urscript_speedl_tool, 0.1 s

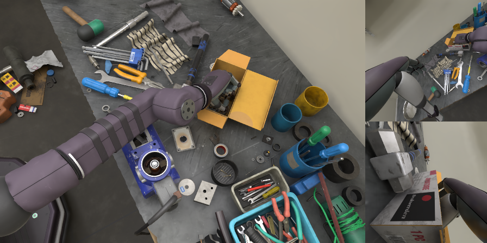R 185 663 383, 69 72 2, 21 -22 95, 7, tips 16 25 121, 16 59 123, 7 35 76, -9 33 66, -22 32 59. L -286 357 489, 0 100 0, -87 0 -49, 114, tips 15 24 137, 21 -109 141, 4 -109 140, -13 -110 136, -28 -111 118. Camera 690, 6 91 41, 100 -7 0

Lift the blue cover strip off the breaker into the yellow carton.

speedl(in_tool([-0.013, 0.008, -0.040, 0.00, 0.00, 0.00]), a=5) # right
rq_move(238) # right
set_thumb([0.000, 0.000, 0.000]) # right
set_index([0.000, 0.000, 0.000]) # right
set_middle([0.000, 0.000, 0.000]) # right
set_ring([0.000, 0.003, 0.022]) # right
set_little([0.000, 0.003, 0.014]) # right
speedl(in_tool([0.000, 0.000, 0.000, 0.00, 0.00, 0.00]), a=5) # left
rq_move(0) # left
set_thumb([0.000, 0.000, 0.000]) # left
set_index([0.000, 0.000, 0.000]) # left
set_middle([0.000, 0.000, 0.000]) # left
set_ring([0.000, 0.000, 0.000]) # left
set_little([0.000, 0.000, 0.000]) # left
